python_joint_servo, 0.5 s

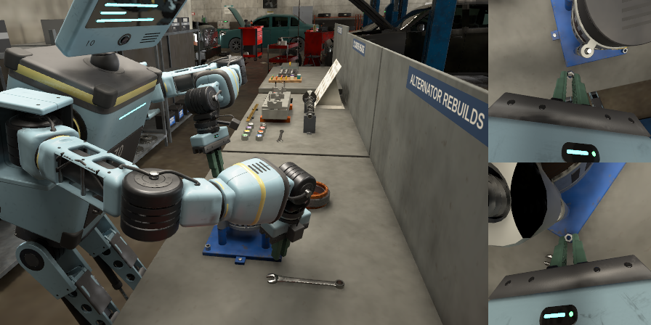R joints 103 31 -91 76 95 -81 -89, 554 -169 866, -14 16 -98, 74 68 0, 12. L joints 123 22 -96 126 85 -81 76, 372 28 987, 19 -9 -98, -46 -89 -1, 12. Torso joints 436. Base. Camera 568 -885 1397, -12 92 -38, 99 12 -2
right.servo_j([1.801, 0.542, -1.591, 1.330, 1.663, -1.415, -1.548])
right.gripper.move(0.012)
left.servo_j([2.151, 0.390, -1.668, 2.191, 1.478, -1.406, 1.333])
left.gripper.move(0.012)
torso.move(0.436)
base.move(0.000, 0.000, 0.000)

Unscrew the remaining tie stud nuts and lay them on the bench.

right.gripper.move(0.000)
left.servo_j([1.960, 0.400, -1.849, 2.133, 1.224, -1.228, 0.984])
left.gripper.move(0.000)
